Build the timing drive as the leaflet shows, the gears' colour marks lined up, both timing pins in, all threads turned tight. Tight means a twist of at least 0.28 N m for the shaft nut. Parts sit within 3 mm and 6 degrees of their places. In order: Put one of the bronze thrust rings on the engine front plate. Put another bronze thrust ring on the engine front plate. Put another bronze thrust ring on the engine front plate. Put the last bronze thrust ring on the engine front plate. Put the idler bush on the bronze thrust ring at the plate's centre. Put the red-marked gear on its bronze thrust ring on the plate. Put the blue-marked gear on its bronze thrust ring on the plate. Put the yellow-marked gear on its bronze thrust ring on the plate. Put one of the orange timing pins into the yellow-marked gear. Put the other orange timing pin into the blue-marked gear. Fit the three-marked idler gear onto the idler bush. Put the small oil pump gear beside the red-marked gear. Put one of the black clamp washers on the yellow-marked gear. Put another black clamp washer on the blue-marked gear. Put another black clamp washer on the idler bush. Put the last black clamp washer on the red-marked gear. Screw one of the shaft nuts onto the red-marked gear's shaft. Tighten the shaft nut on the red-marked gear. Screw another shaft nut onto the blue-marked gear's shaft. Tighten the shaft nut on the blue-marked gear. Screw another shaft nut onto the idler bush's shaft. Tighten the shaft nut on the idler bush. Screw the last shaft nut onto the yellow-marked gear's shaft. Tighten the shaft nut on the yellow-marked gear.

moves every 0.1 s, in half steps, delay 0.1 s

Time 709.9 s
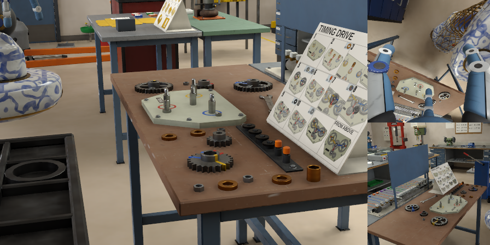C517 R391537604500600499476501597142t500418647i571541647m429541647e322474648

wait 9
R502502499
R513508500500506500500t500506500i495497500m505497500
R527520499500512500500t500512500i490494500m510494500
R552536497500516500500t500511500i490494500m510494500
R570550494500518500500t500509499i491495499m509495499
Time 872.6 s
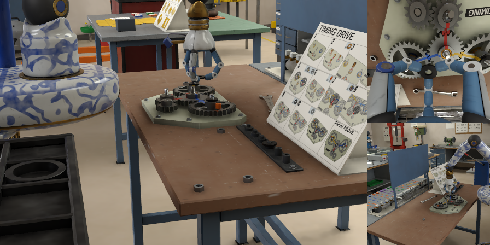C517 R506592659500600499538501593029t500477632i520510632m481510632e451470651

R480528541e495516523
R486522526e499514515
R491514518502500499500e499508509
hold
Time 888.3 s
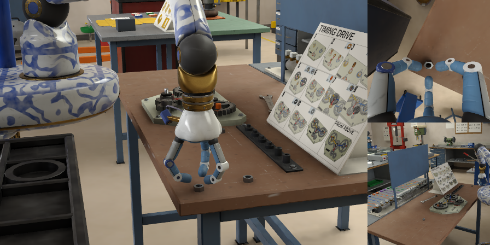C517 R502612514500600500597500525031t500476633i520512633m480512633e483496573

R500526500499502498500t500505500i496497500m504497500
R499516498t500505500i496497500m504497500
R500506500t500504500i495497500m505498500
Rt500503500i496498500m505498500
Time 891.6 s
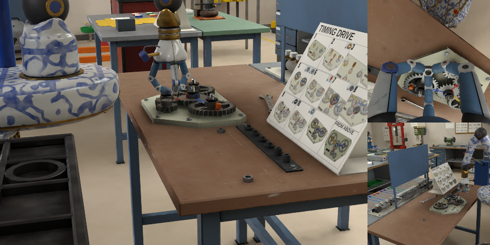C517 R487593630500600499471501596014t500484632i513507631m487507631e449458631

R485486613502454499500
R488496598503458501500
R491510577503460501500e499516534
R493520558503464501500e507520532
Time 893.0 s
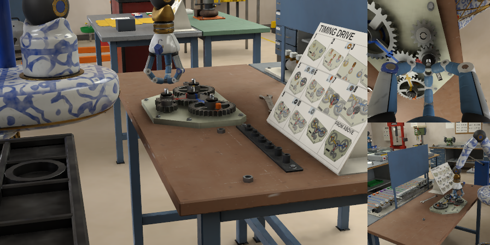C517 R482594664500600500422500562014t500484632i513507632m487507631e444462644

R501506497500476500500
R501508497500464500500
R501508497500460500500
R501510497500460500500
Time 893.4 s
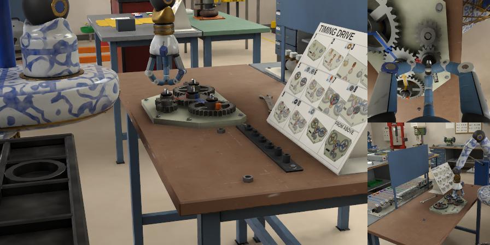C517 R482595664500600500412500547014t500484632i513507632m487507631e446462643

R499510498500460500500
R500510500500462500500
R500508500500464500500
R500508500500472500500
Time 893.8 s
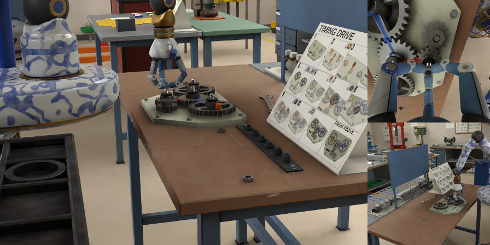C517 R482598663500600500402500520014t500484632i513507632m487507631e449463642

R500506500
R500506500
hold
R501506497
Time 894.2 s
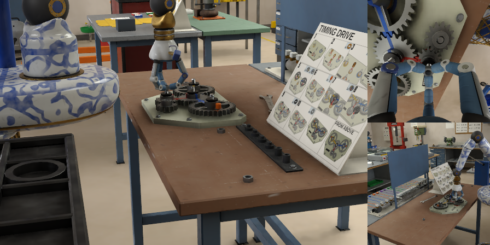C517 R482599664500600500401500511014t500484632i513507632m487507631e451464641

R501506497
R500506500
R500506500
R502506499
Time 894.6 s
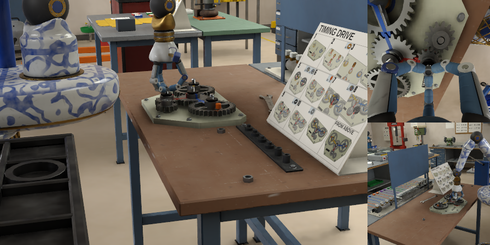C517 R482600664500600500401500511014t500484631i513507632m487507632e452465642

hold
R500498500i493496495m507495496
hold
R502500499
hold
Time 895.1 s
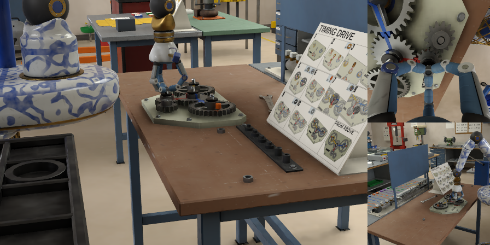C517 R482600664500600500401500511014t500484631i513507632m487507632e452465642

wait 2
R501500497500514500500
R501500497500532500500
R504500499500566500500
R504500499500594500500
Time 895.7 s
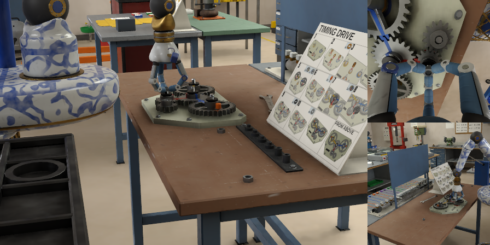C517 R482600664500600500402500521014t500484631i513507631m487507632e451465643

R504498499500610500500
R503498497500612500500e476504528
R501498497502614499500
R502498499502614499500t500503498i492494495m507494495
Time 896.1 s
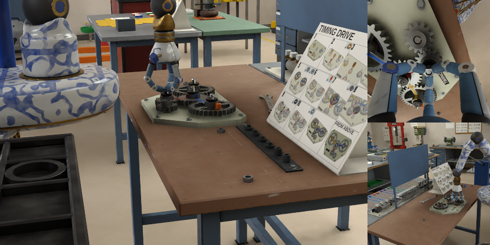C517 R482600664500600500441500581014t500485631i513508632m487508632e447466647

R502498499500614500500
R502498499500614500500e472512535
R501500497500616500500i491495494
R501500497500614500500i491496494
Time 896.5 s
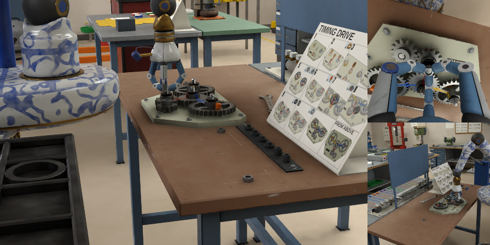C517 R483600664500600500519500598015t500484632i514507632m488507632e442467653

R501498497500614500500
R501498497500612500500e471516532
R499498498500614500500
R499498498500614500500
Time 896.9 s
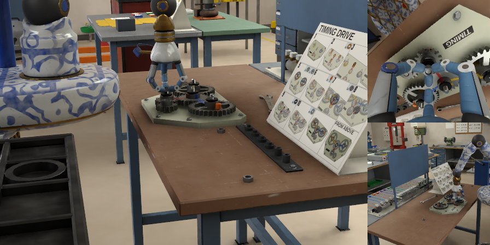C517 R483600663500600500584500554014t500484632i513507632m488507632e437470660

R500498500502614499500e473520531
R500498500502612499500
R500498500500612500500
R500498500500610500500e472526529
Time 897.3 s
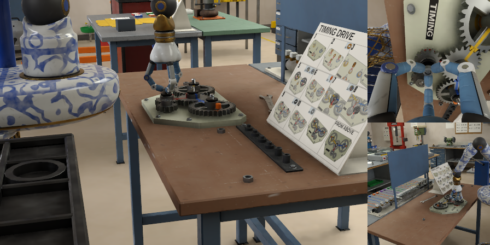C517 R483600663500600500596500474014t500483632i513506632m487507632e432474666

R500498500500612500500
R500498500500612500500
R501498502500612500500e474526524
R501498502500612500500
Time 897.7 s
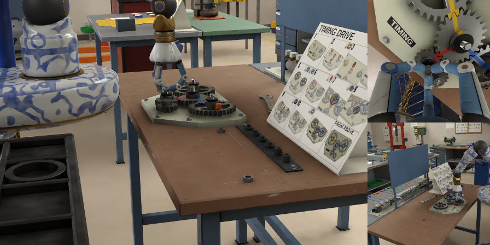C517 R483600663500600500547500412014t500483632i513507632m487507632e427480672

R501498502500612500500
R501498502500606500500i495497496m506496496e478526523
R501498502500580500500t500501500i498499499m502498499
R501498502500546500500t500499500i500499500m499500500
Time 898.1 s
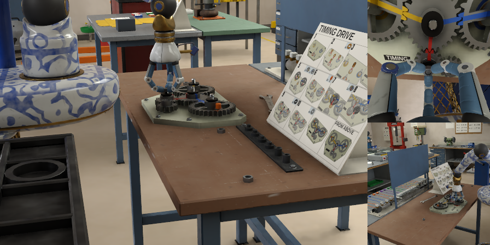C517 R483600663500600500470500405015t500484632i512507632m487507632e422485676

R503498501500506500500t500498500i501500500
R503498501499468498500t500497500i501500499m499500499
R500498500499430498500t500497500i502501499m498500499
R499498498498402501500t500497500i503502499m497501499e514480485
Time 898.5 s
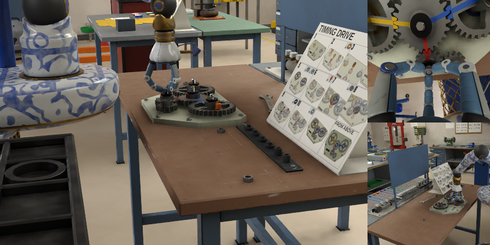C517 R483600663500600500461500408019t500482632i514508632m484509633e422485677

R499498498498386501500
R500500500500384500500m499501500e520476478
R500498500500384500500i501501500m499501500
R500498500500386500500i501501501
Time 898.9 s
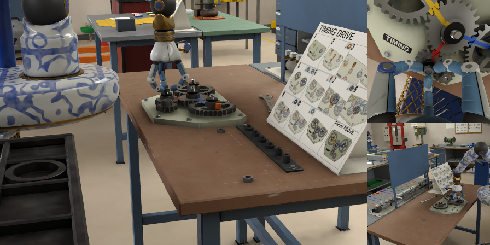C517 R483600663500600500536500407025t500479632i517510632m482509632e425480673

R500498500500386500500e525474474
R501498497500384500500t500500501
R499498498500386500500i501500500
R500498500500386500500i501500500e524480470
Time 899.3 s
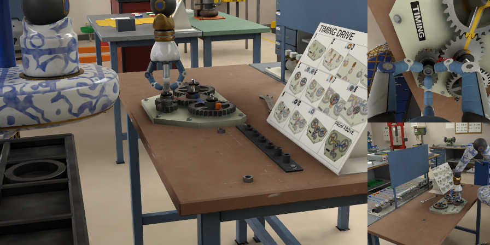C517 R483600663500600500593500464026t500479632i518511632m481510632e430475667

R500498500500386500500
R500500500498386501500
R502498499500386500500
R500498500500384500500m500501500e525484470
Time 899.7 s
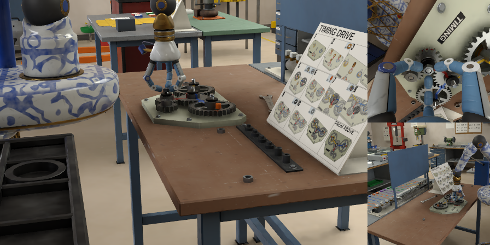C517 R483600663500600500589500545027t500479633i519510632m481510632e436470660

R499498498500386500500
R499498498498386501500
R502498499500386500500
R500500500500386500500e522492473
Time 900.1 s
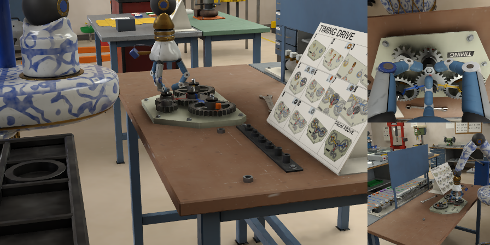C517 R483599663500600500526500597027t500479633i519510632m481511633e441467653

R500500500500386500500
R500498500498386501500
R500498500500386500500
R499500498500386500500
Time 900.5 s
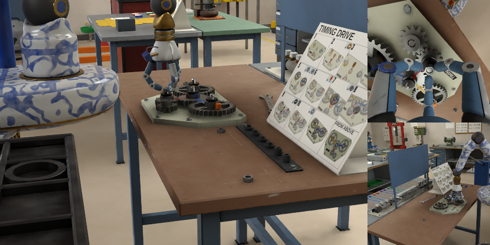C517 R483599663500600500446500584027t500479633i519510632m481511633e446465647

R499500498500386500500e520496478
R500500500500392500500t500503500i498499500m502499500
R500500500500416500500t500505500i496498500m504497500
R500500500500444500500t500505500i496498500
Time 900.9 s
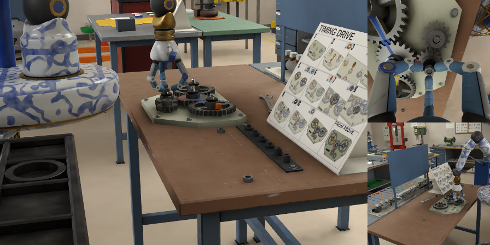C517 R483599663500600500402500517026t500480633i518510632m481511633e451464642

R499498498500472500500t500504500i496498500m504497500
Rt500504500i496498500m505498500
Rt500504500i496498500m500501500
Rt500499499i496498500m500501499
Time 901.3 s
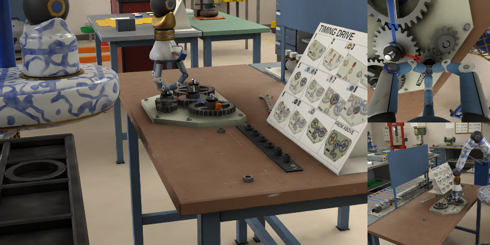C517 R483599663500600500400500490016t500485633i514508633m485508633e452464640

R500502500500504500500t500501498i497498498m505497497
R500502500500516500500t500504497i495497496m509495495
R501502502500534500500
R500502500500566500500
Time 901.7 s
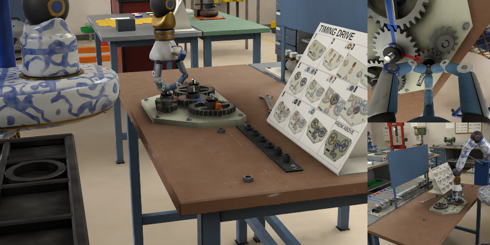C517 R483599663500600500400500495014t500486632i512507632m486508633e452464640

R500502500500598500500i494497496m507495496
R500502500500612500500e475506530
R501502502500616500500t500505497i493497495m508494495
R501502502500616500500i492496495
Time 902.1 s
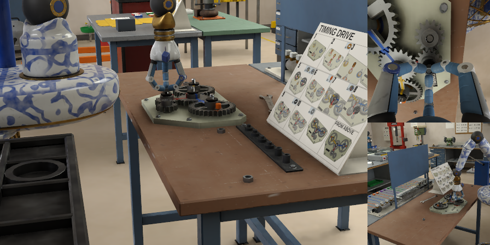C517 R483599663500600500416500554014t500486632i513507632m486508633e449465644

R501502502500616500500i491496494m509494494
R501502502500616500500e474508535
R501502502500616500500
R503500501500618500500
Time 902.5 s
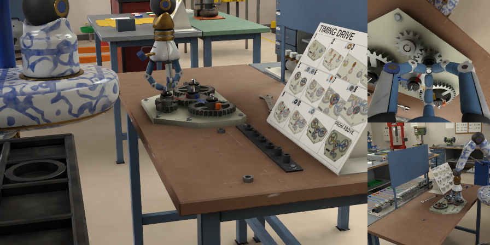C517 R482599663500600500483500599014t500486632i513507632m486508633e443466650

R503500501500618500500
R503502501500616500500e472516535
R503502501500616500500
R503502501499616498500
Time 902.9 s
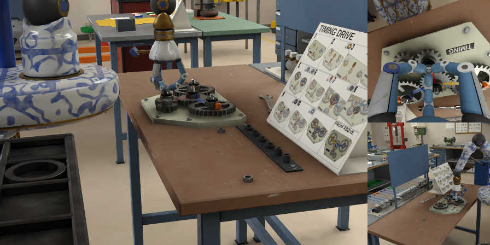C517 R482599663499600500563500578014t500486632i513507632m486508632e438468657

R502502499499616498500e471520533
R502502499500616500500
R502502499500616500500e471524533
R502500499500616500500
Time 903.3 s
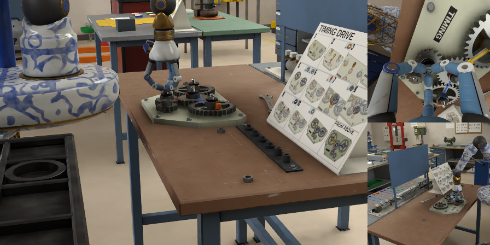C517 R482599664500600500600500506014t500486632i513507632m486507632e432472664

R502500499499616498500
R500502500500616500500t500506496i491496493e473528531
R500502500500616500500
R500500500500616500500m508494495
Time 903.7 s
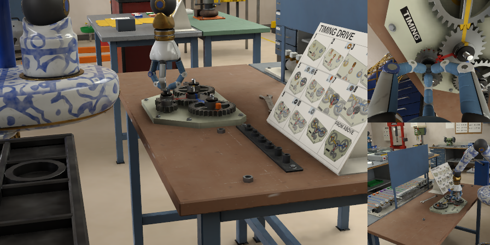C517 R483599663500600500571500429014t500486632i512507632m486507632e427478670

R500500500500614500500e475528526
R500500500500614500500
R500502500500610500500t500505497i493497495m506495496
R500502500500584500500t500501499i498499498m502498498e484520516
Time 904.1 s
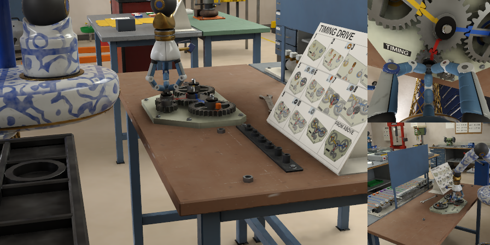C517 R483599663500600500495500400014t500486632i512507632m486507633e422483675

R498500501500548500500t500499500i501500500m499500500
R499502503499506498500t500498500i501501500m499501500
R500502500500470500500t500497500i502501500m498501500
R500502500500430500500t500497500i502501500m497502500
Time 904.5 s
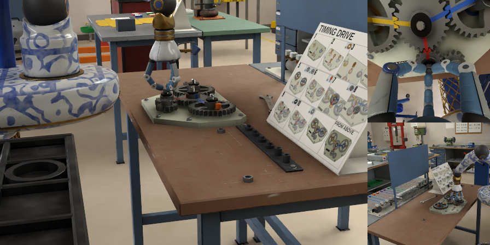C517 R483599663500600500457500410015t500485632i514508632m486507632e420486677

R500500500500402500500t500495500i505503500m496502500e514480486
R500498500500388500500i505503500m497502500
R500498500500384500500
R501500497499384498500i501501500e519474476
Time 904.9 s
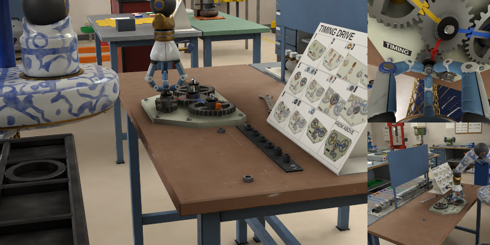C517 R482599664500600500519500402025t500480632i518510632m482510632e424482674

R499500498499384498500
R500500500500386500500
R500500500500386500500
R500500500500386500500t500500501i500499501e525478474
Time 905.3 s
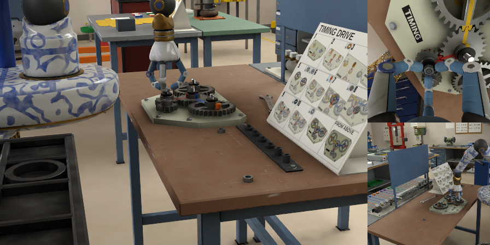C517 R482600664500600500586500449027t500479632i519511632m481510633e428476668

R500498500500386500500
R500498500498384501500
R501500497498384501500e525482470
R500500500500386500500
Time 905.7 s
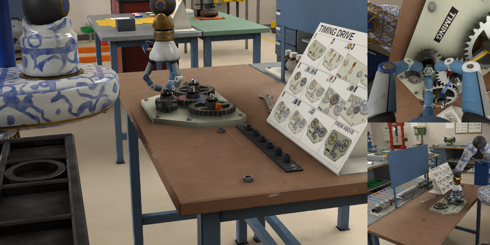C517 R482600664500600500595500530027t500479633i519511633m481510633e434471662

R500500500500386500500
R499498498500386500500e524486472
R500498500500386500500
R500500500498386501500
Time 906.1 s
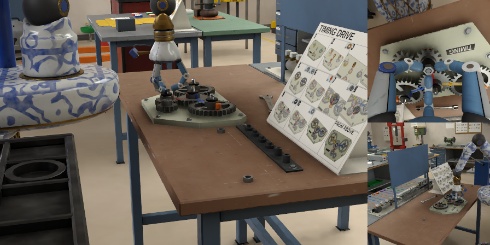C517 R483599663501600500542500591027t500479633i519510633m481510633e439468656

R502500499498386501500
R501500497500386500500
R499500498501386502500e522494473
R500498500500384500500
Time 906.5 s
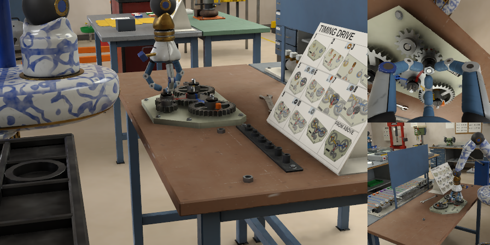C517 R483600663500600500461500592027t500479633i519510633m481510633e445466649

R498500501500386500500
R499500498500386500500
R502500499500390500500t500503500i497499500m502499500
R500498500500414500500t500505500i495498500m504498500
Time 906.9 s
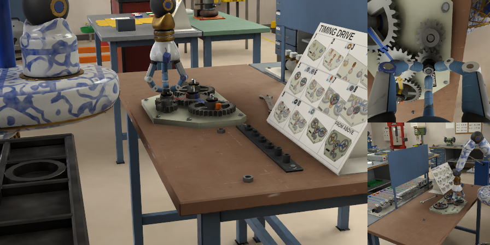C517 R483600663500600500405500532027t500479633i519510633m481510633e450465643

R500498500500446500500t500505500i495498500m504498500
R500500500500472500500t500504500i495497500m504498500
Rt500504500i495497500m504498500
Rt500504500i499499500m501500500
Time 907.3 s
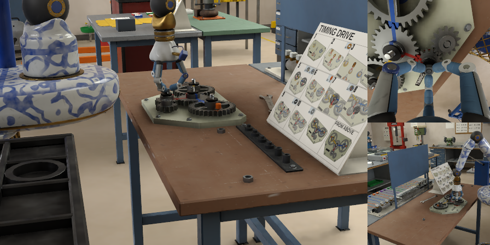C517 R483599664500600500401500487017t500484633i514508633m485508633e453464640

Rt500501498i497498497m503499498
R500502500500504500500t500503496i493496494m506497495
R497502499500518500500t500505495i490494492m509495493e493502511
R498500501500538500500t500505497i491495494m508495495
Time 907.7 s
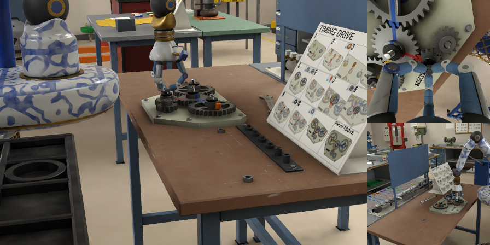C517 R483599664500600500401500487014t500486632i513508633m486508632e453465640

R498500501500570500500
R500500500500598500500m508495495
R498500501500612500500
R499502503500614500500e475506532
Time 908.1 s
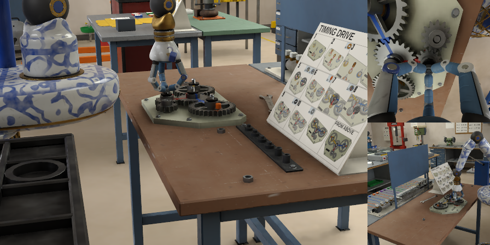C517 R482599663500600500406500534014t500486632i513507632m487508632e450465643

R501502502500614500500
R501500502500614500500
R501500502500614500500e473510533
R501502502500614500500
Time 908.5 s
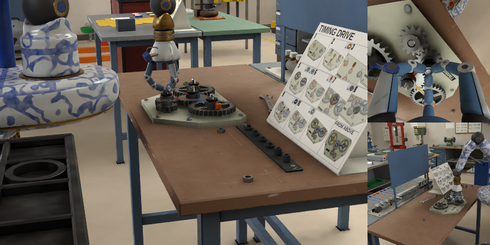C517 R482599663500600500462500592014t500485632i513507632m487507632e445466649

R501502502500614500500
R500502500500614500500e473514533
R500500500500616500500
R500500500500614500500
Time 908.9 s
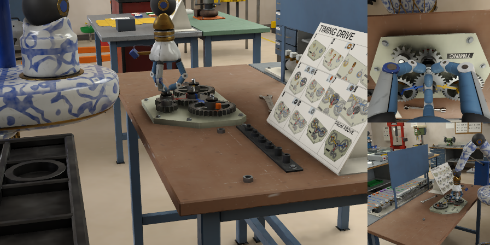C517 R482600664500600500543500590014t500485632i513507632m487507632e439468656

R500500500500614500500e471518533
R500500500500614500500
R501500502500616500500
R500502500500614500500e471524532
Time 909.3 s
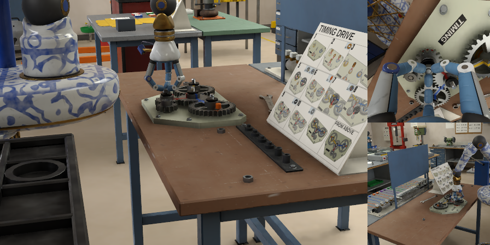C517 R482599664500600500596500529014t500485632i512507632m487507632e434472663

R498502501499614498500
R498500501499614498500
R498500501500616500500e475526530
R500500500500616500500
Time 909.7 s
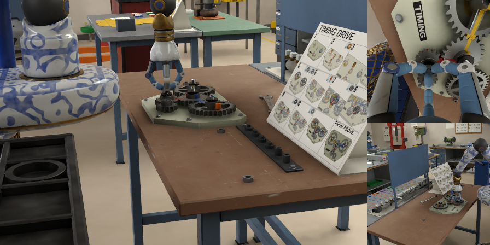C517 R482600664500600500585500448014t500486632i512507632m486508632e428476669

R498500501500614500500
R498500501500614500500e476530523
R498500501500614500500
R498500501500608500500t500504498i493496496m506495496
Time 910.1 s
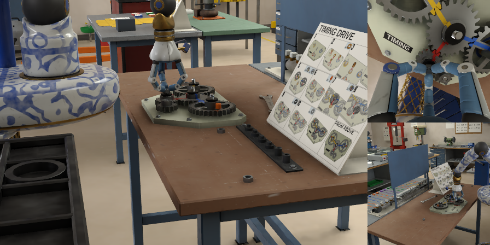C517 R483600663500600500518500402014t500486632i512507632m487508632e423482674

R498500501500584500500t500501499i498499498m502498498e486522515
R499500503500552500500t500499500i501500500m499500500
R499502503500510500500t500498500i501501500m498501500
R500502500500470500500t500497500i501501499
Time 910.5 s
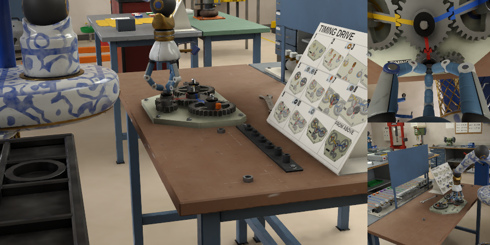C517 R483599664500600500458500409014t500486632i514508633m487508632e420486677

R499502498500430500500t500497500i502501500m497502500e511486490
R499500498500402500500t500495500i505502500m496503500
R500500500500388500500i505502500m497502500
R500500500500384500500e521476480
